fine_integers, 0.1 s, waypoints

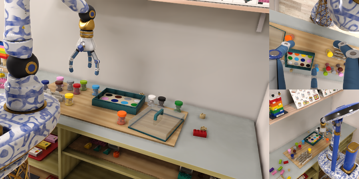R 329 -109 277, -1 -1 -100, 24 97 -1, 117, tips 0 -67 147, 57 33 147, -57 33 147. Base. Camera -629 -697 625, 88 31 -36, 36 -93 10
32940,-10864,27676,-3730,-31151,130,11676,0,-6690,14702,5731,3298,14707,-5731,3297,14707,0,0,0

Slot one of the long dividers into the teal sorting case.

35060,-5977,25088,-6788,-30679,24,9608,0,-5864,14702,4545,2634,14705,-4544,2632,14705,56,31,0
